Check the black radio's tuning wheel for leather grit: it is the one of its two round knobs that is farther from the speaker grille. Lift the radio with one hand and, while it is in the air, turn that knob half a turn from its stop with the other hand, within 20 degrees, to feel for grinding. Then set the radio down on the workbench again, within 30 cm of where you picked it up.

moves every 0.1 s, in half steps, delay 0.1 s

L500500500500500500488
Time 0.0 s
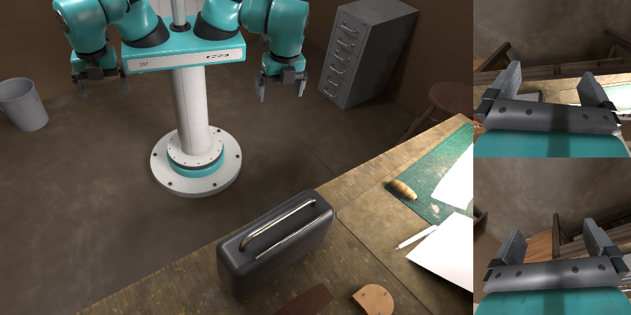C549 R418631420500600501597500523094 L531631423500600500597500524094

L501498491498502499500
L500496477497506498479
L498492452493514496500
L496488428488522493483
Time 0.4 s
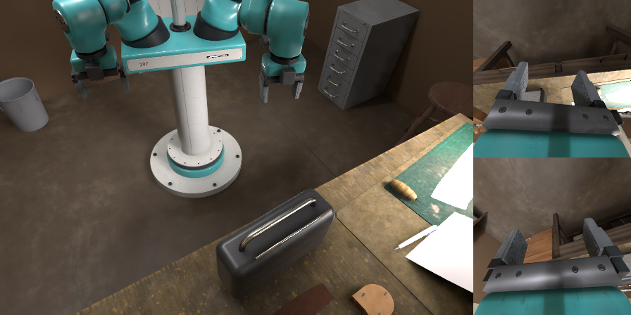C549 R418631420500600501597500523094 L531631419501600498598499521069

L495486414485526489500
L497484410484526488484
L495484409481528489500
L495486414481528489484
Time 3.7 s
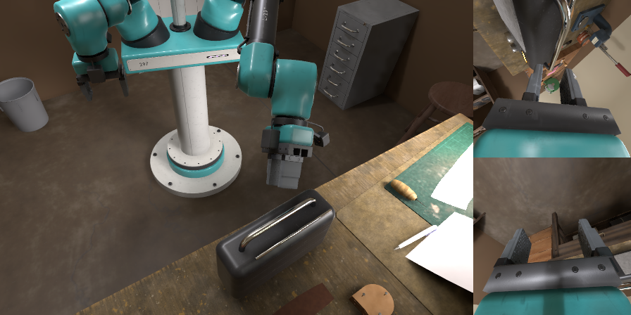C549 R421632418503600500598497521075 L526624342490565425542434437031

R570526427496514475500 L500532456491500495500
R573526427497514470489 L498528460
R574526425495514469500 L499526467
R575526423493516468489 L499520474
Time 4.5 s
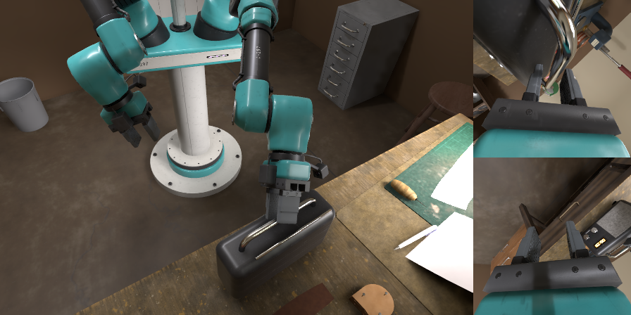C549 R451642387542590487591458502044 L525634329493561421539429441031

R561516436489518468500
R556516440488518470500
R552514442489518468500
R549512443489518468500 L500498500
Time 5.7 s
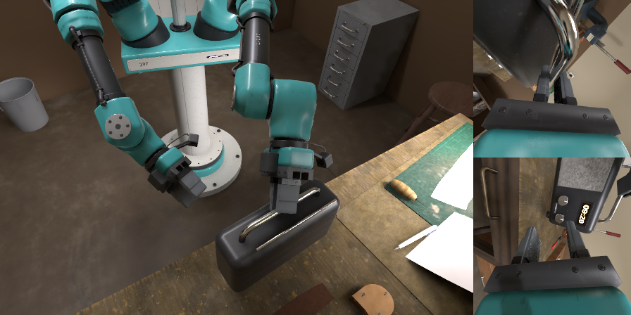C549 R482651352572541444543410490044 L525623329493562422539430441012

R526500464487522471500 L500486500
R521498468487522471500
R516500468488524472500
R514498471487524474500
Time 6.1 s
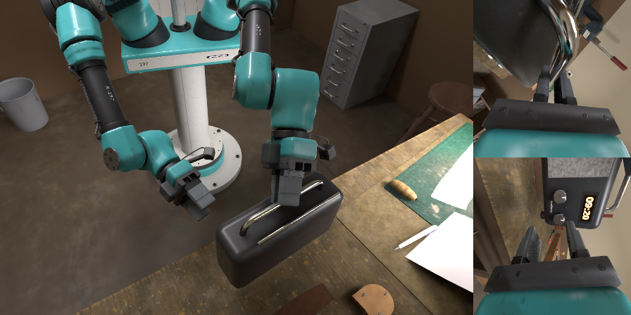C549 R488651344568521430522403493044 L525619329493561421539429441012

R511496477488522477500
R508496482490520478500
R504496489493512484500
R503498495496508491500
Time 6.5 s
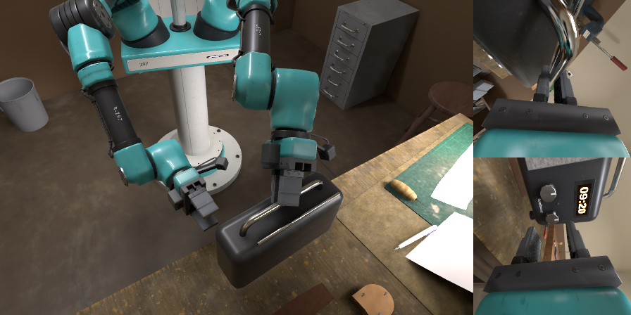C549 R491651338558504419505400498044 L525619329493561421539429441012

R501498498
R502500501498500499500
hold
R500500500
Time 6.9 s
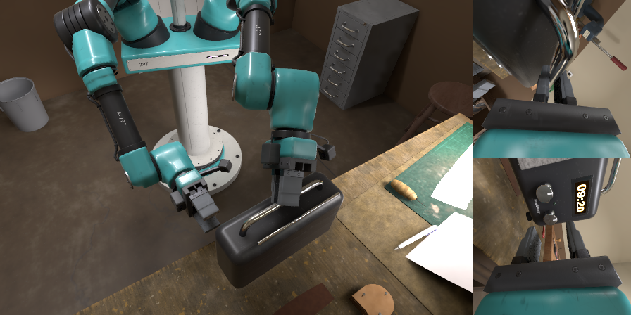C549 R491651337555501417500400500044 L525619329493561421539429441012

R501500498
R504502493
R511504485
R518504473
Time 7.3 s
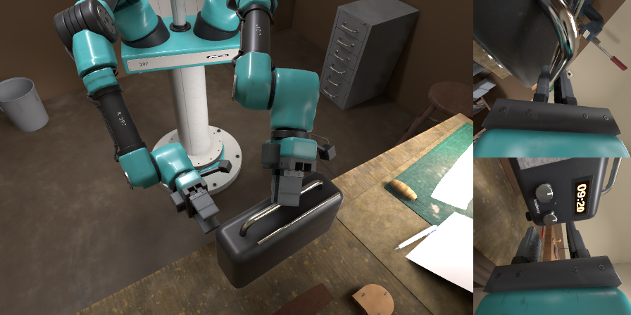C549 R491651337556500417500400500044 L525619329493561421539429441012

R522502466
R521500468
R518498473
R511500481
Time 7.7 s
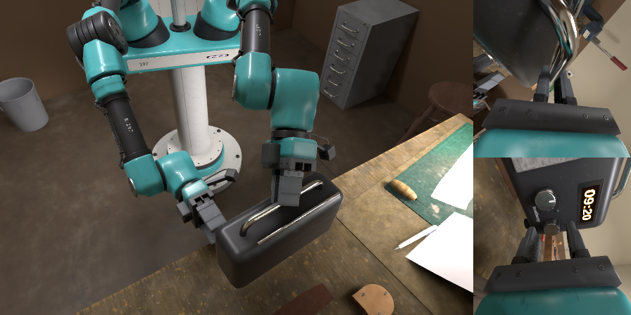C549 R496652330556500417500400500044 L525619329493561421539429441012

R506500490
R503498495
hold
hold
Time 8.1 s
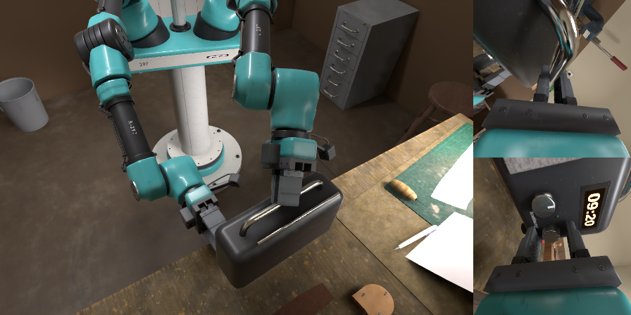C549 R497652327556500417501400500044 L525619329493561421539429441012

R500500500500500500460
R500500500500500500460
R500500500500500500461
hold
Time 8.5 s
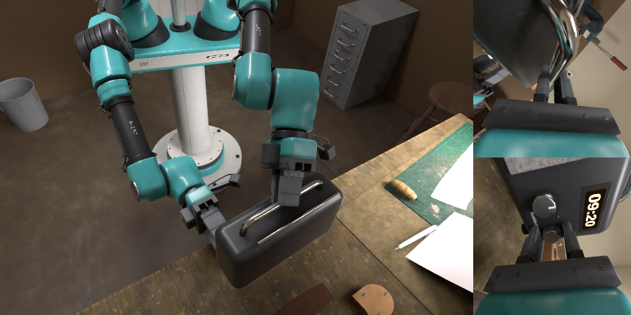C549 R497652327556501417501400500030 L525619329493561421539429441012

hold
hold
R499500502502500497500
R499500502507500488500
R500498500515500474500
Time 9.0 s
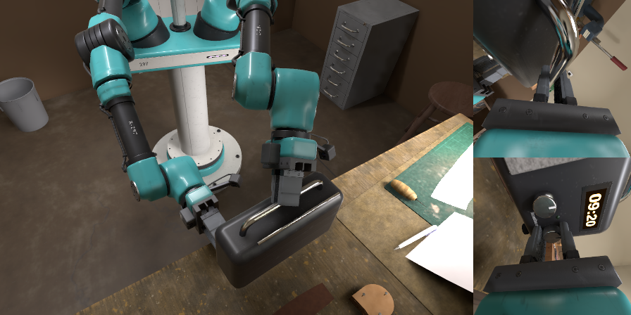C549 R497652327556501417500400499027 L525619329493561421539429441012

R500498500531500451500
R500498500544500433500
R500500500551500424500 L500496500
R500500500554500418500
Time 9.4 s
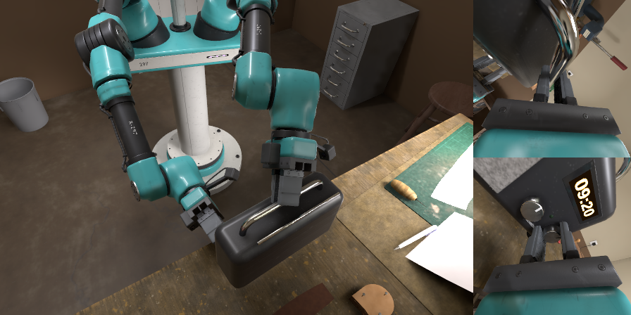C549 R497652327555500417467408477027 L525619329492561421539429441012

R500500500556500417500
R500498500556500417500
R500498500556500417500
R500498500557500415500
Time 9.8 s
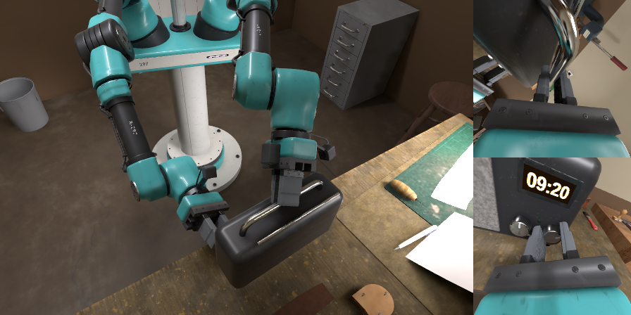C549 R497652327556501417424460449027 L525619329493561421539429441012

R500498500556500417500
R500498500556500417500
R500498500556500417500
R500500500556500417500
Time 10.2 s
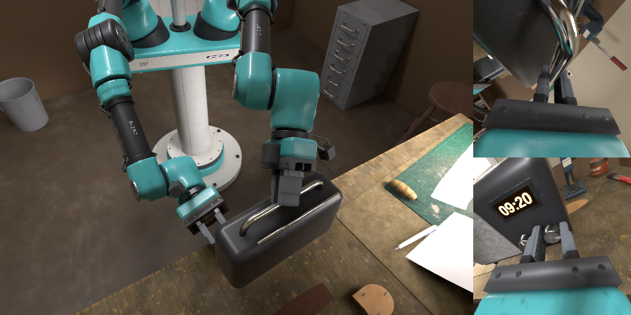C549 R497652327556501417422535448027 L525619329492561421539429441012

R500500500556500417500
R500500500554500418500
R500498500549500424500
R499498502542500436500
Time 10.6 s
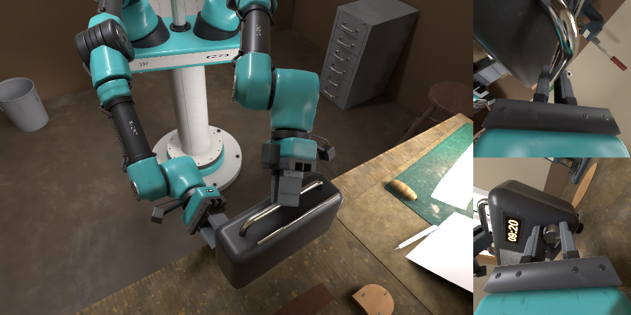C549 R497652327556501417463590476027 L525619329493561421539429441012

R499498502529500454500
R500498500519500472500
R500500500508500486500
hold
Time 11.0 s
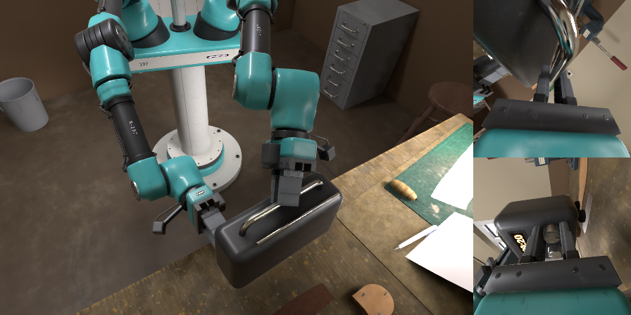C549 R497652327555501417498600499027 L525619329492561421539429441012

hold
hold
R500500500498500499517
hold
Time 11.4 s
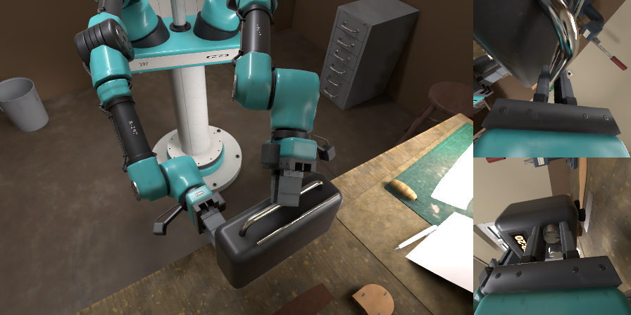C549 R497652327555500417499600500028 L525619329492561421539429441012

R500500500500500500500
hold
R498500503
R494500510
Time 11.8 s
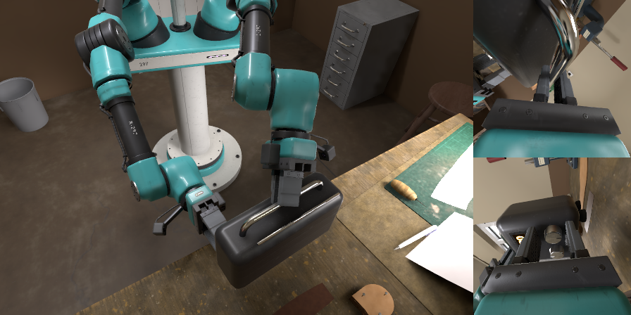C549 R497652327555500417499600500044 L525619329493561421539429441012

R485500521
R476500533
R473500538 L500498500
R474498536 L500508500
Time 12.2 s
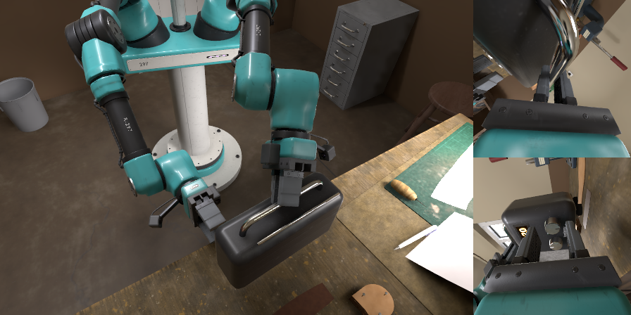C549 R494652333555500417499600500044 L525619329493561421539429441012

R480500530 L501522503
R488500521 L501536503
R494500510 L501542503
R498500503 L499542502
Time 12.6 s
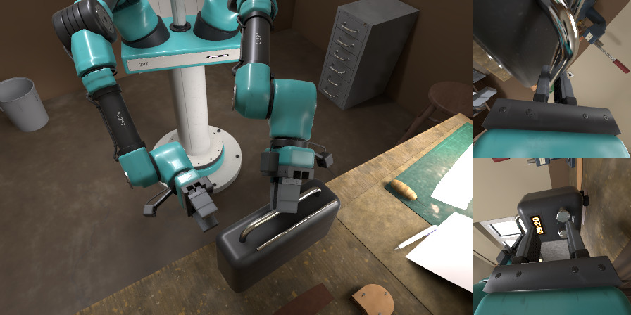C549 R490652338555500417499600500044 L525626329493561421539429441012

L502532501
L501524503
L499514502
L499508502
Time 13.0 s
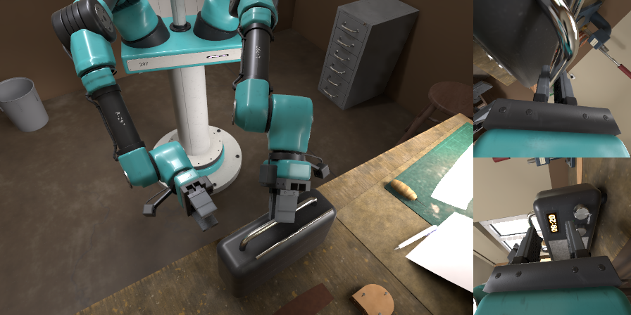C549 R490652339555500417499600500044 L526634329493561421539429441012

L500504500
hold
L498504499500500500500
hold
hold
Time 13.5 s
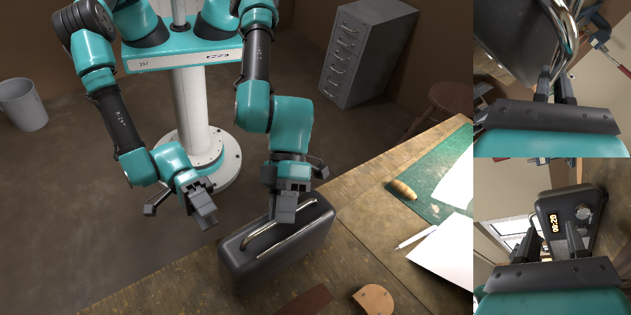C549 R490652339555500417499600500044 L526634329492561421539429442012

L497506498501500498518
hold
R498500503 L498504499
R495500509 L500500500
R490500513 L500494507
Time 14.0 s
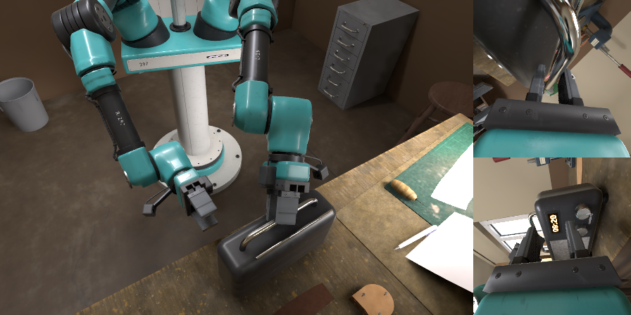C549 R490652339555500417499600500044 L525634329493561421539429441029

R487500518 L502488517
R485498521 L503474534
R484500523 L502464548502500501536
R483500525 L503452562
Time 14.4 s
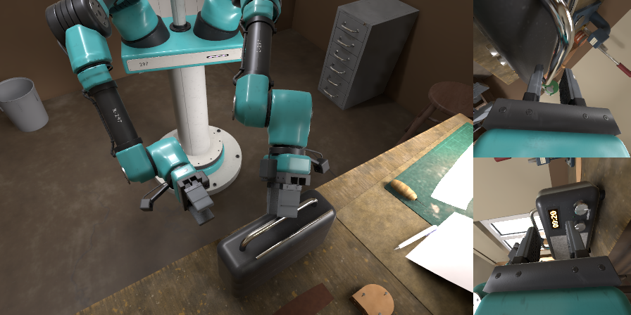C549 R487652343555500417499600500044 L526631333493561421539429441030

R485500521 L501450566
R488500516 L499456557
R491500511 L498470543
R494500510 L498476536
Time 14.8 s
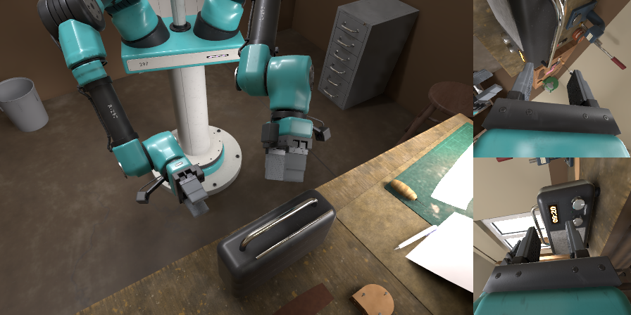C549 R484652347555500417499600500044 L526621346493561421539429441062

R494500510 L497478529
R496500507 L497486521
R498500503 L496494514
hold
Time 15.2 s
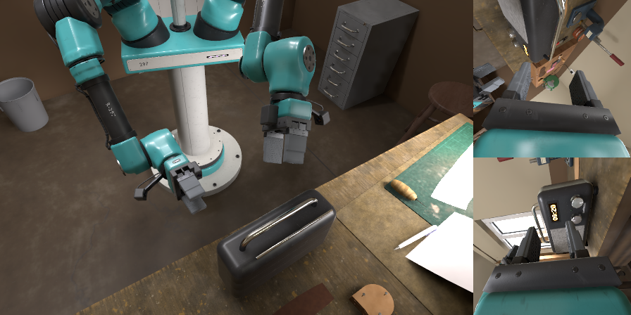C549 R482652349555500417499600500044 L526616352492562422539430441066

hold
hold
L500500500500500500500
hold
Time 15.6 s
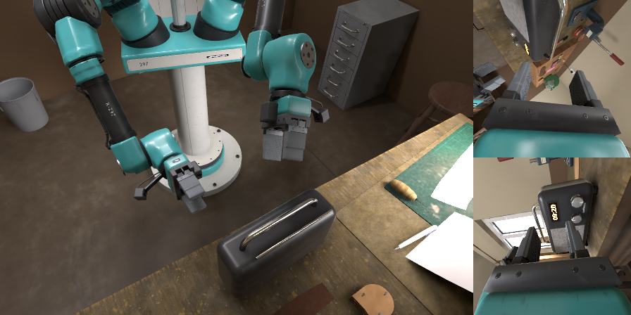C549 R482652350555500417499600500044 L526616353492562422539430441066

hold
hold
hold
hold
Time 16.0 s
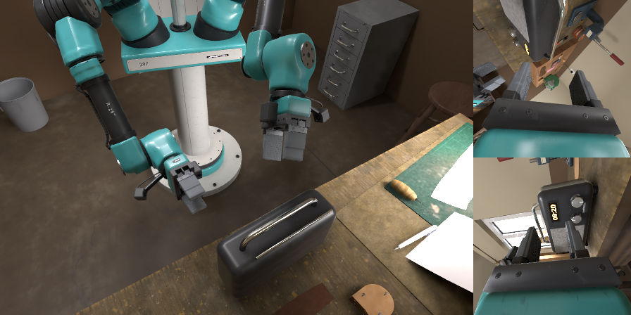C549 R483652350555500417499600500044 L526616353492562422539430441066

hold
hold
hold
hold
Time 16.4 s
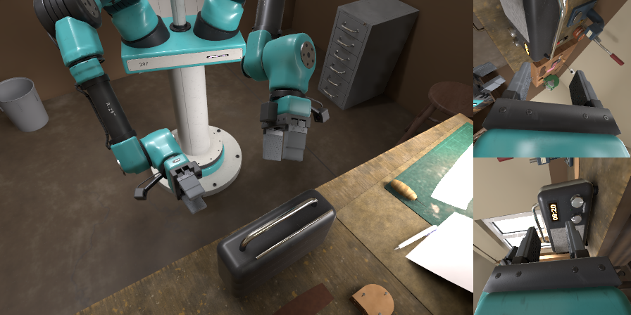C549 R483652350555500417499600500044 L526616353492562422539430441066

done
